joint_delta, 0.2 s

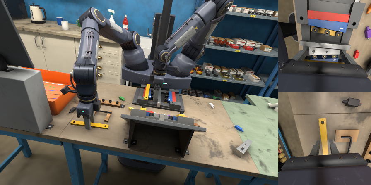R joints 15 60 21 61 -42 66 -78, 621 -251 14, 0 0 -100, -100 -6 0, 33. L joints -23 43 14 116 -41 42 -20, 346 8 38, 0 0 -100, 100 1 0, 108. Torso joints 579. Base. Camera 1085 -26 487, -85 -6 -52, -14 99 10

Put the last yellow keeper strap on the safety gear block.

R500500500499500501500467
